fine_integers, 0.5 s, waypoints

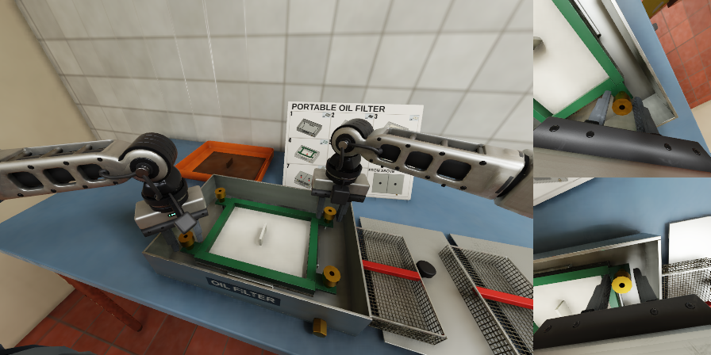R 473 -20 62, 0 0 -100, 11 -99 0, 39. L 292 272 62, 0 0 -100, -73 69 0, 39. Base. Head 19 36. Camera 123 29 403, 77 26 -58, 32 -95 0
47331,-2037,6164,-31343,-1745,4,3924,29217,27186,6238,-12437,28831,25,3906,0,0,0,3306,6204

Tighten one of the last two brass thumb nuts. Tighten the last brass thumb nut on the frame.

47341,-2091,6235,-30614,-6901,14,24,29220,27172,6232,-16829,26508,12,6,-1,-1,-3,3303,6204
